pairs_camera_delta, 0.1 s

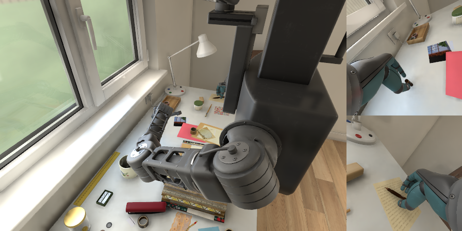R 351 -149 1474, -1 78 63, -17 -62 77, 29, tips 15 25 124, 24 69 125, 6 69 125, -10 40 65. L -72 70 1132, 0 78 63, 40 57 -71, 12, tips 15 -28 124, 15 -66 125, 7 -45 63, -10 -42 57. Base. Camera 1503, -1 -81 -58

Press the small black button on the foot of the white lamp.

R: position x=+0 y=-21 z=-15 rotation rx=+0.0 ry=+0.1 rz=+0.0 grip=+1 thumb thumb_x=+0 thumb_y=-1 thumb_z=+0 index index_x=+0 index_y=+0 index_z=+0 middle middle_x=+0 middle_y=+1 middle_z=+0 ring ring_x=+0 ring_y=+0 ring_z=+1 | L: position x=+0 y=-25 z=-17 rotation rx=+2.0 ry=-0.6 rz=+0.9 grip=+28 thumb thumb_x=+1 thumb_y=+20 thumb_z=+0 index index_x=+0 index_y=-19 index_z=+0 middle middle_x=+0 middle_y=+3 middle_z=+6 ring ring_x=+0 ring_y=+2 ring_z=+7 | base forward=+0 left=+0 turn_left=+0.0
